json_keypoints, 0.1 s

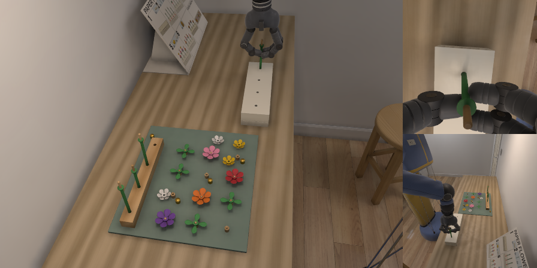R 677 -479 120, -8 -1 -100, -97 -22 8, 0, tips 0 -13 159, 15 7 160, -15 5 159. Base. Camera 427 575 817, 31 -63 -71, -92 -38 -6
{"arm": {"points": [686.3, -477.4, 239.5, 686.7, -477.0, 119.1, 667.3, -481.4, 120.7], "thumb": [0.0, -13.1, 158.8], "index": [15.2, 7.3, 159.6], "middle": [-15.2, 5.3, 159.3]}, "base": [0.0, 0.0, 0.000]}

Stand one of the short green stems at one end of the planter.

{"arm": {"points": [686.8, -477.7, 235.1, 687.7, -477.2, 114.7, 667.8, -481.8, 116.3], "thumb": [0.0, -11.1, 157.4], "index": [15.2, 5.2, 158.7], "middle": [-15.2, 5.8, 159.2]}}
